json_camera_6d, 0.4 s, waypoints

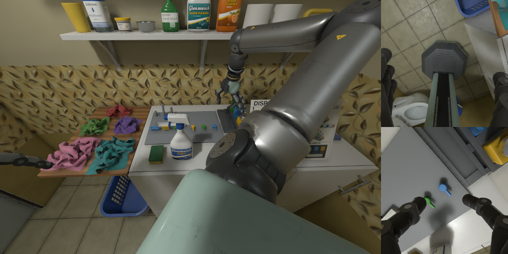R 191 -131 706, -4 65 76, 81 46 -36, 47, tips 0 -34 145, 23 102 129, 0 32 146, -23 102 129. L -392 135 262, 0 74 67, 49 -59 64, 126, tips 0 76 145, 23 -74 147, 0 -74 147, -23 -74 147. Base. Head -61 42. Camera 1408, 0 -74 -68
{"right": {"position": [0.191, -0.131, 0.706], "rotation": [0.578, -0.602, 0.550, 0.815, 0.458, -0.355], "gripper": 0.047, "thumb": [0.000, -0.034, 0.145], "index": [0.023, 0.102, 0.129], "middle": [0.000, 0.032, 0.146], "ring": [-0.023, 0.102, 0.129]}, "left": {"position": [-0.392, 0.135, 0.262], "rotation": [-0.870, -0.332, 0.363, 0.492, -0.587, 0.642], "gripper": 0.126, "thumb": [0.000, 0.076, 0.145], "index": [0.023, -0.074, 0.147], "middle": [0.000, -0.074, 0.147], "ring": [-0.023, -0.074, 0.147]}, "base": [0.000, 0.000, 0.000], "head": [-1.056, 0.741]}

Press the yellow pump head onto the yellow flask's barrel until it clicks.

{"right": {"position": [0.107, -0.145, 0.705], "rotation": [0.869, -0.329, 0.370, 0.492, 0.652, -0.577], "gripper": 0.047, "thumb": [0.000, -0.033, 0.145], "index": [0.023, 0.102, 0.129], "middle": [0.000, 0.032, 0.147], "ring": [-0.023, 0.102, 0.129]}, "left": {"position": [-0.392, 0.135, 0.262], "rotation": [-0.870, -0.333, 0.363, 0.492, -0.588, 0.642], "gripper": 0.126, "thumb": [0.000, 0.076, 0.145], "index": [0.023, -0.074, 0.147], "middle": [0.000, -0.074, 0.147], "ring": [-0.023, -0.074, 0.147]}, "base": [0.000, 0.000, 0.000], "head": [-1.056, 0.741]}
